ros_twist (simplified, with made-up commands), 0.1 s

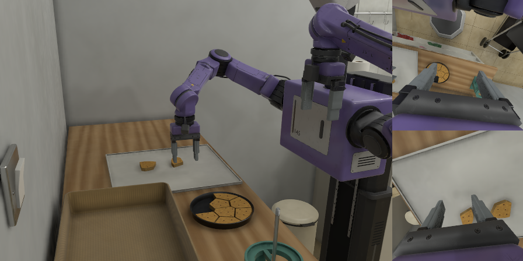R 483 -196 64, -2 1 -100, 99 -12 -2, 64. L 260 200 318, 0 0 -100, 0 100 0, 94. Base. Camera 866 954 566, -33 -89 -32, -94 34 1

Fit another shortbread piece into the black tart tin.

right_twist: {linear: {x: 0.015, y: -0.194, z: -0.031}, angular: {x: 0.00, y: -0.05, z: 0.09}}
right_gripper: {position: 0.064}
left_twist: {linear: {x: 0.000, y: 0.000, z: 0.000}, angular: {x: 0.00, y: 0.00, z: 0.00}}
left_gripper: {position: 0.094}
cmd_vel: {linear: {x: 0.000, y: 0.000}, angular: {z: 0.00}}
